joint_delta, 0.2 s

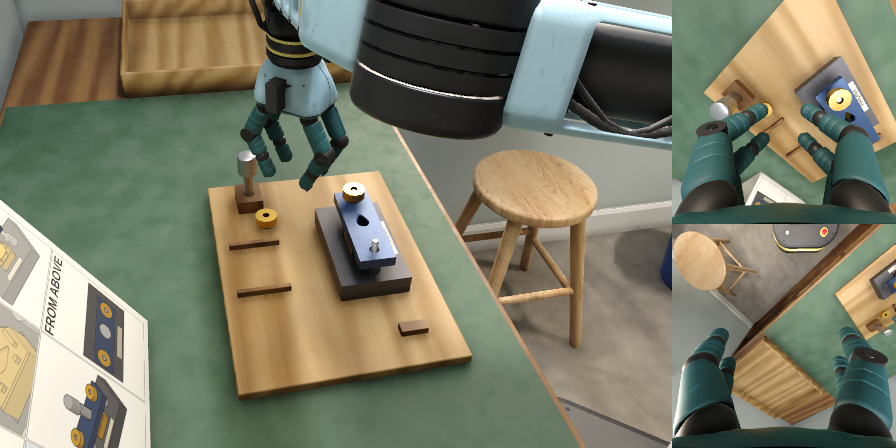R joints 128 30 -108 80 -59 98 137, 499 -147 1115, 0 0 -100, 0 100 0, 112, tips 19 -66 131, 19 66 131, -19 66 131, -19 -66 131. L joints 106 42 -112 94 102 -78 49, 505 196 907, 0 0 -100, -100 -1 0, 33, tips 18 25 131, 19 -24 131, -19 -25 131, -19 25 131. Torso joints 645. Camera 179 743 1334, 34 -70 -63, -88 -47 4

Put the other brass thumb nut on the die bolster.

L500488478472507515798499t500500500i500500500m500500500r500499500
